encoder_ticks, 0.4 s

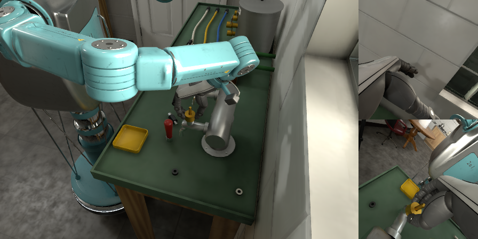R joints 102 36 -109 71 126 -104 -135, 457 -263 201, 0 1 -100, -98 22 0, 21, tips 15 28 124, 24 65 125, 7 65 125. L joints 78 7 -28 122 30 -102 108, 487 -4 550, 36 -86 -35, -92 -38 -1, 96, tips 15 12 123, 21 -106 124, 4 -106 125. Torso joints 332. Base. Camera 453 -746 704, -4 68 -74, 100 4 -2
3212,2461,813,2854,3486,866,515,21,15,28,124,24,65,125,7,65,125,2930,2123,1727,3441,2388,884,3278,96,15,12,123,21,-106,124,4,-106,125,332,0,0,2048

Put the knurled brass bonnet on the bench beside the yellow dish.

3222,2422,809,2873,3413,807,372,7,15,43,120,23,58,123,6,58,122,2931,2123,1728,3441,2390,883,3278,96,15,12,123,21,-106,124,4,-106,125,332,0,0,2048
